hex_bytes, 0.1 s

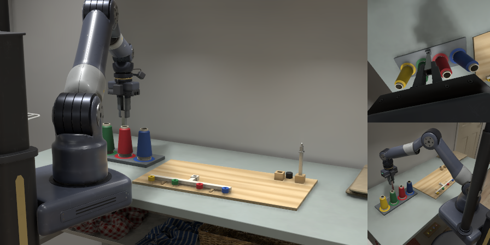R -218 390 1916, 1 100 -1, 87 -1 -49, 16. Camera 544, 0 21 98, 100 0 0

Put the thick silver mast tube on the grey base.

801801811800800800FEE
